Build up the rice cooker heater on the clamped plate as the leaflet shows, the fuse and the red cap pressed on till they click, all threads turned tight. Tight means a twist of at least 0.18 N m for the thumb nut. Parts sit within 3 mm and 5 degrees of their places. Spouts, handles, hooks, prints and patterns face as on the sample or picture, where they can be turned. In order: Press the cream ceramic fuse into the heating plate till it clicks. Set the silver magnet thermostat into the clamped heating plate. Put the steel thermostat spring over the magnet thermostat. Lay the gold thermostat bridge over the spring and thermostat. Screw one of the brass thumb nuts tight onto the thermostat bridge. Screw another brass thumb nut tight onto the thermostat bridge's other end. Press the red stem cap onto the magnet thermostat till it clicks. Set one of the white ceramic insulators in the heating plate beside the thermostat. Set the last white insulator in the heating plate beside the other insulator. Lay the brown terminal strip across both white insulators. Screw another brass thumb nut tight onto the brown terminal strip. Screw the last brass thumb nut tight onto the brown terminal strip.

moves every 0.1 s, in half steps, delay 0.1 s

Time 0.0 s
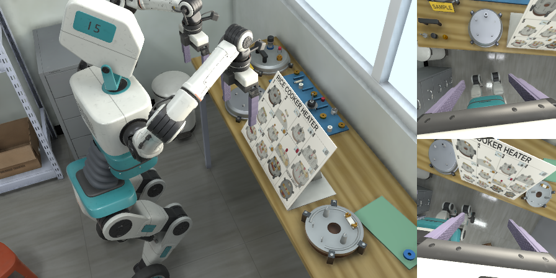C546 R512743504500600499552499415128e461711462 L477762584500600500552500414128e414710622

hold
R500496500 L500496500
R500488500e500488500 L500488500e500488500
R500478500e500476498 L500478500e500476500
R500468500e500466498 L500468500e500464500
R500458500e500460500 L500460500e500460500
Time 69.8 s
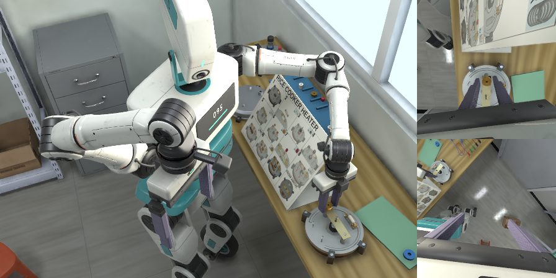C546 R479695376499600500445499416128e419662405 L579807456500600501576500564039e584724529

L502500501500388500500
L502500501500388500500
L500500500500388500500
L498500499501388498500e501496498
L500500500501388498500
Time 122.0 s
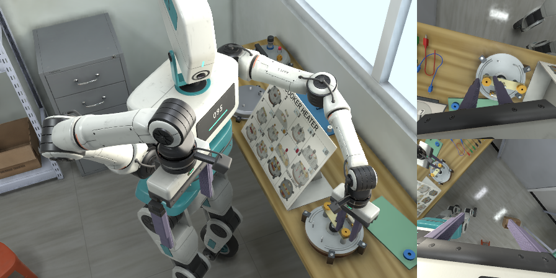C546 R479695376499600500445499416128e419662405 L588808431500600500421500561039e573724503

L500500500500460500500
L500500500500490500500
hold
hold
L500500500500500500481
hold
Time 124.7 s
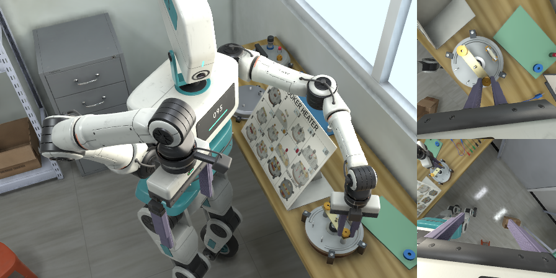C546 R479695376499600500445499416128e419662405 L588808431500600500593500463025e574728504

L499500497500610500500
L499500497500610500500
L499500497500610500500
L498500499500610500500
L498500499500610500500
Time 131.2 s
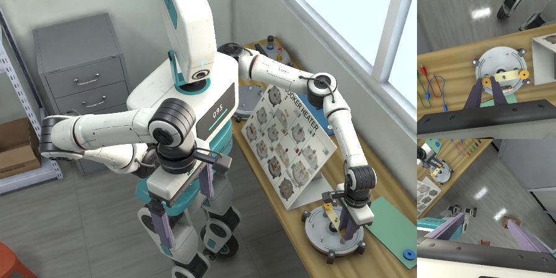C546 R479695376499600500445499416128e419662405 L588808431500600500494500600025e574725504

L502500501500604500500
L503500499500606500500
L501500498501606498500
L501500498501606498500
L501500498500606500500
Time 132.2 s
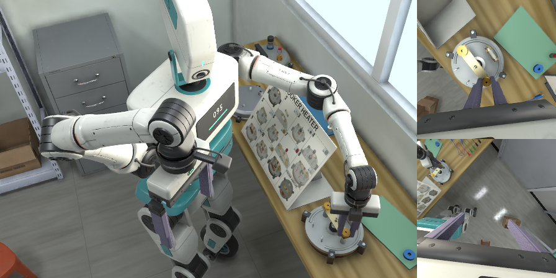C546 R479695376499600500445499416128e419662405 L588808431500600500594500465025e574728504

L499500497500606500500
L499500497500606500500
L499500497500606500500
L499500497500606500500
L498500499500604500500
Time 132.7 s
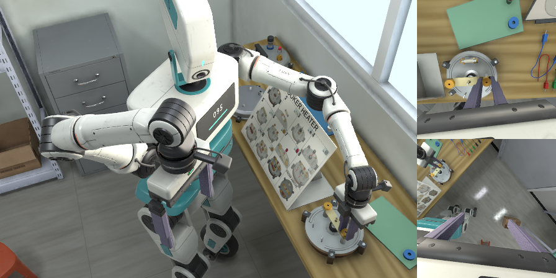C546 R479695376499600500445499416128e419662405 L588808431500600500521500402025e574728504

L498500499500604500500
L498500499500606500500
L498500499500606500500
L498500499500606500500
L498500499500606500500
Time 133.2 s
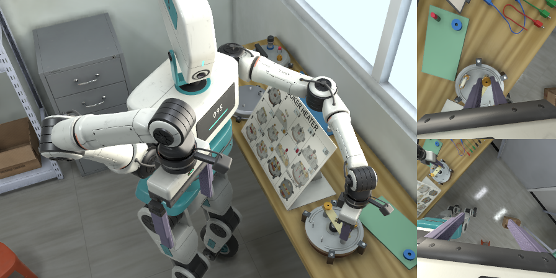C546 R479695376499600500445499416128e419662405 L588808431500600500430500429025e574729504

L498500499500582500500
L498500499500540500500
hold
hold
L499500502500500500514
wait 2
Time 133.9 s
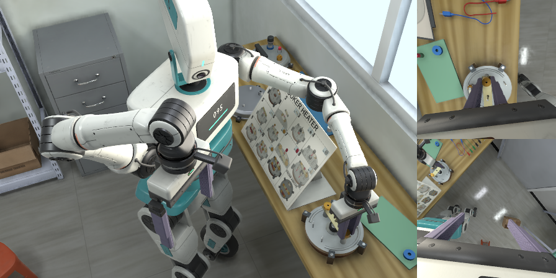C546 R479695376499600500445499416128e419662405 L588808431500600500408500460025e574729504

hold
hold
L500500500
L503500499500492500500
L500500500500456500500
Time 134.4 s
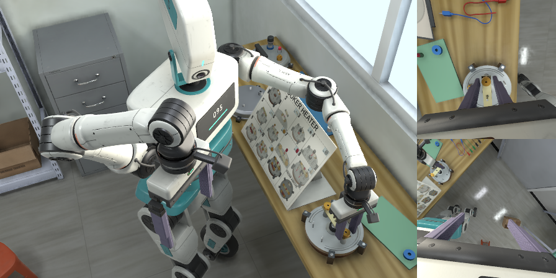C546 R479695376499600500445499416128e419662405 L588808431500600500409500458039e574729504

L500500500500418500500
L502500501500400500500e500494500
L500500500500396500500
L500500500500396500500
L500498500500396500500
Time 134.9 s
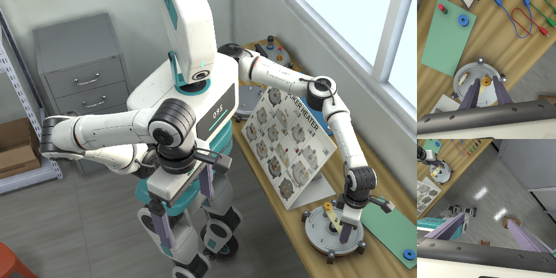C546 R479695376499600500445499416128e419662405 L588808431500600500475500403039e574728504

L500498500500396500500
L500500500500396500500
L500500500500396500500
L500500500500396500500
L500500500499396497500
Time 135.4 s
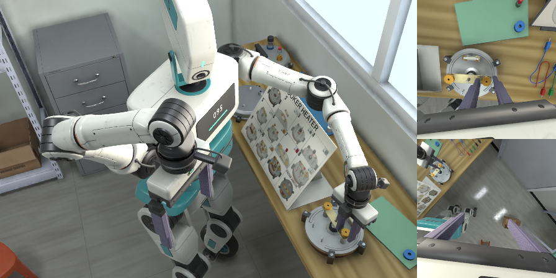C546 R479695376499600500445499416128e419662405 L588808431500600500567501426039e574728504

L500500500499396497500
L502500501500396500500
L502500501499396502500
L500502500500396500500e499494497
L500502500500396500500
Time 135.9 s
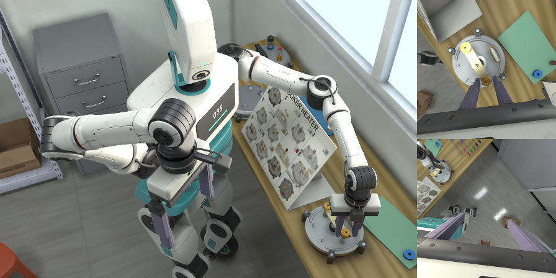C546 R479695376499600500445499416128e419662405 L588808431500600500599500515039e574727504

L499500497500396500500
L500500500500396500500
L500498500500396500500
L500500500500404500500
L500500500500440500500
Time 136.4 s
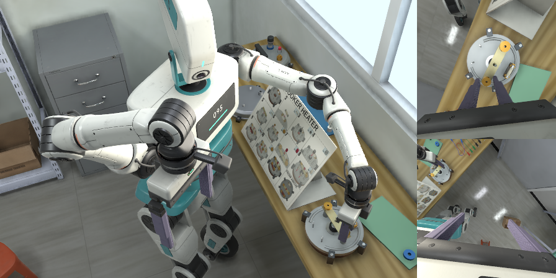C546 R479695376499600500445499416128e419662405 L588808431500600500545500589039e573727503

hold
hold
hold
L500500500501500498481
hold
L498500499500500500500
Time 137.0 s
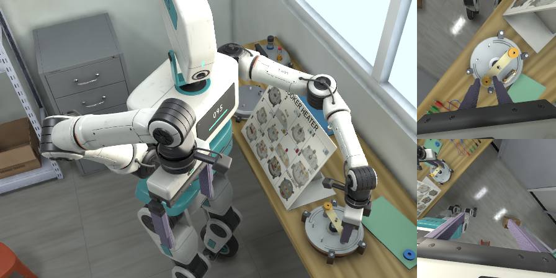C546 R479695376499600500445499416128e419662405 L588808431500600500536499593039e573726503

hold
hold
hold
L500500500500524500494
L500500500499568502500
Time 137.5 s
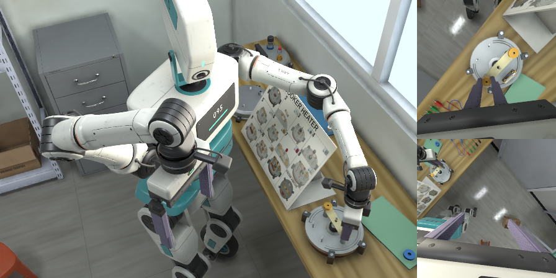C546 R479695376499600500445499416128e419662405 L588808431500600500543499591025e573726503

L500500500499598502500
L500500500500606500500
L500500500500606500500
L500500500500606500500
L500500500500608500500
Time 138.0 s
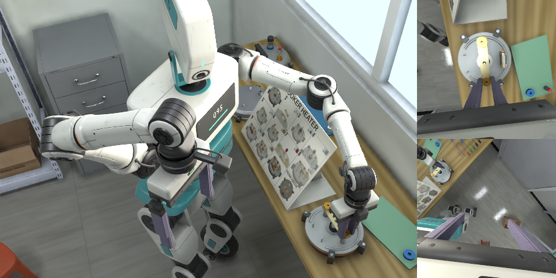C546 R479695376499600500445499416128e419662405 L588808431500600500599500516025e574727504

L500500500500608500500
L500500500500608500500
L500500500500608500500
L500500500500606500500
L500500500500606500500
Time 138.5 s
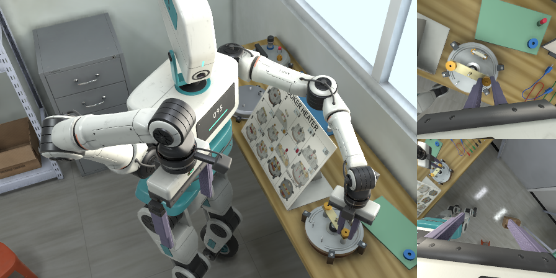C546 R479695376499600500445499416128e419662405 L588808431500600500566499425025e574728504

L500500500500608500500
L500500500500608500500
L500500500502586501500
L500500500502544501500
L498500499500514500500
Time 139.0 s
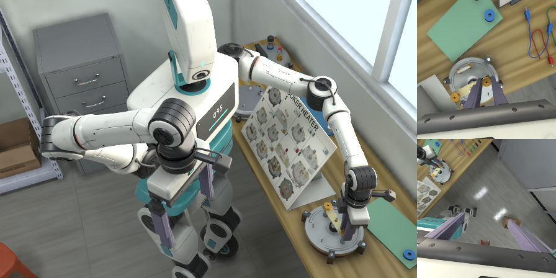C546 R479695376499600500445499416128e419662405 L588808431500600500495500400026e574729504

hold
hold
L498500499500504500511
hold
hold
L498500499500502500500
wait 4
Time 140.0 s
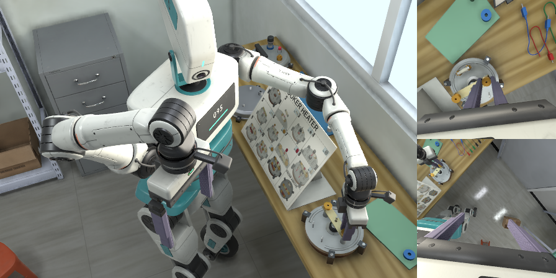C546 R479695376499600500445499416128e419662405 L588808431500600500494500400034e574729504

L502500501
hold
hold
hold
L500486500
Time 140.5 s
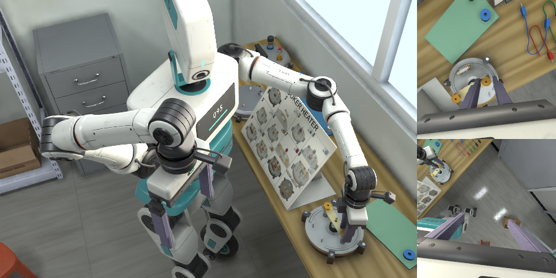C546 R479695376499600500445499416128e419662405 L588808431500600500493500400037e574729504

L500474500
L500478500
hold
hold
hold
L510484531500500500540e520480533
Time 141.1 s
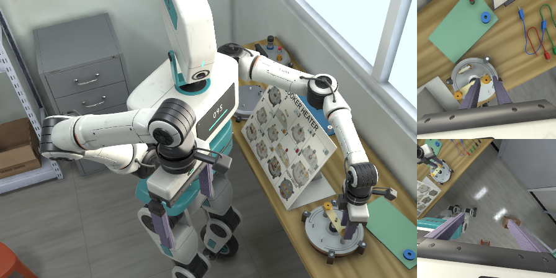C546 R479695376499600500445499416128e419662405 L588804431500600500494500400037e574727504

L522470563500500500540
L533472586500500500540
L533486597500500500540
L534494601500500500540
L531498603501500503537
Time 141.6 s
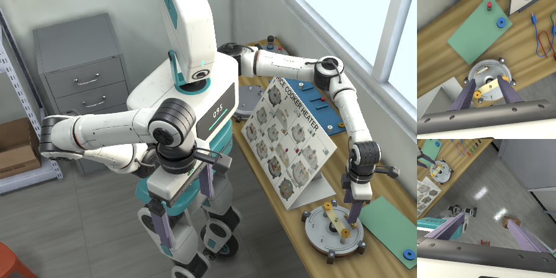C546 R479695376499600500445499416128e419662405 L595799451501600499494499400077e584721528

L529498604
L524498604
L520500605
L515502605
L513504607502494501500
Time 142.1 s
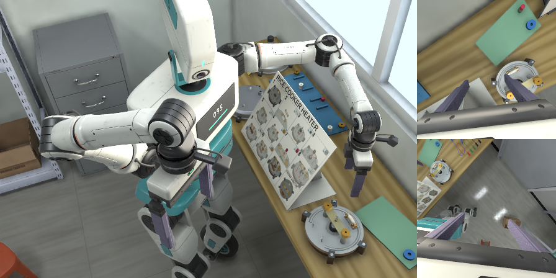C546 R479695376499600500445499416128e419662405 L602799479500600499493499400112e585721555

L508506607502486501500e479498599
L504506608500478500500e473496594
L500506606500470500500
L498506607502466501500
L496506607502464501500
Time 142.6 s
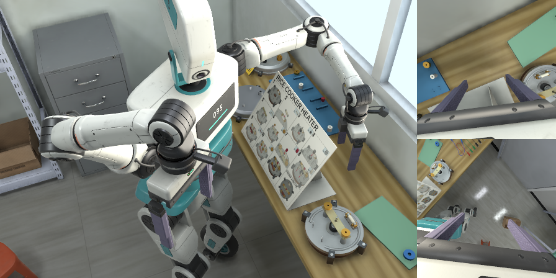C546 R479695376499600500445499416128e419662405 L603800509500600499513499401112e577722582

L492510605502462501500
L492510605502460501500
L492510605502458501500
L489510607502456501500
L491512607500454500500
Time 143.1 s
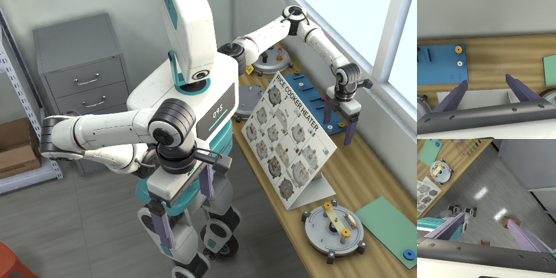C546 R479695376499600500445499416128e419662405 L601803538500600500549500413112e560725604

L492514605500452500500
L490514605502450501500
L490516605502446501500
L493518604500444500500e431510533
L493520604500442500500e437514526
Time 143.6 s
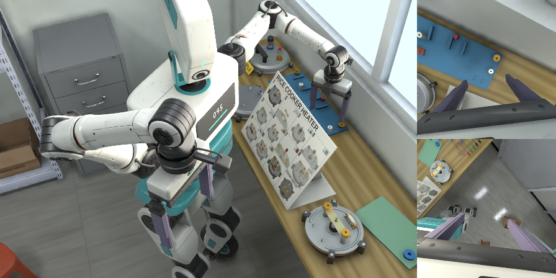C546 R479695376499600500445499416128e419662405 L598807567500600500584500446112e540726616

L491524603500438500500
L491528603502432501500
L491534595502428501500
L494538583500428500500
L495534556500442500500e486504503
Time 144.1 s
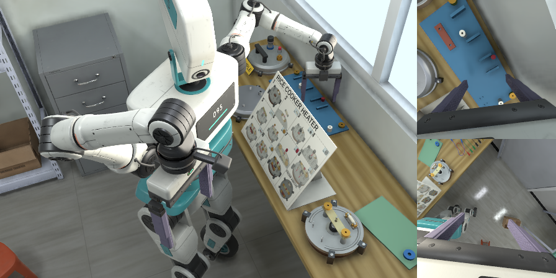C546 R479695376499600500445499416128e419662405 L596815594500600499600500506112e528727621

L496528528502460501500e496510501
L501516509503478499500e500504500
hold
hold
hold
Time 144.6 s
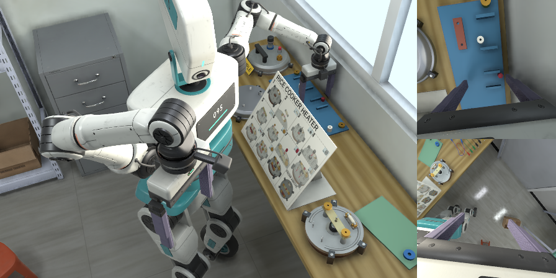C546 R479695376499600500445499416128e419662405 L596820600500600500595500533112e527728621

L500506500
L500516500
L500524500
L500528500
L500524500
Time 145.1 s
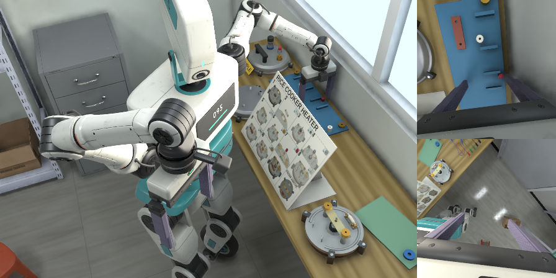C546 R479695376499600500445499416128e419662405 L596823600500600500595500532112e529728620

L500516500
hold
L500502500
hold
hold
L500500500500500500460
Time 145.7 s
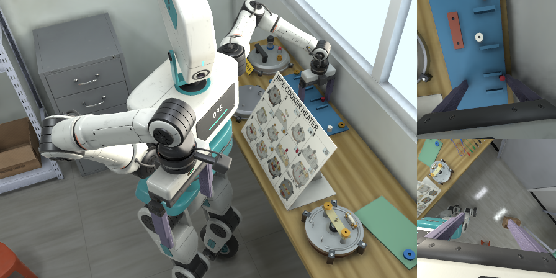C546 R479695376499600500445499416128e419662405 L596827600500600500595500532112e530728620

L500500500500500500460
L500500500500500500460
hold
L500500500500500500460
L500500500498500499460
L500500500498500499460
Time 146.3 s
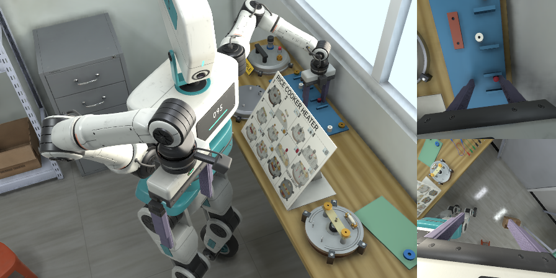C546 R479695376499600500445499416128e419662405 L596827600500600500595500532068e530728620

L500500500500500500460
L500500500502500501460
L500500500500500500472
hold
hold
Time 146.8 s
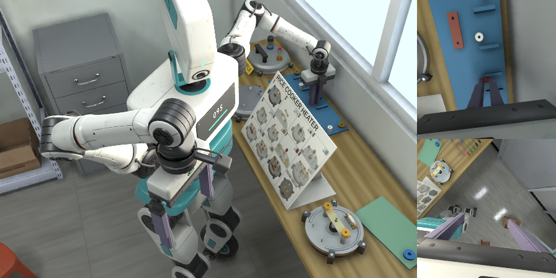C546 R479695376499600500445499416128e419662405 L595827600500600500595500532015e530728620

hold
hold
L501486498
L502470494
L505454474e496506501
L509444446
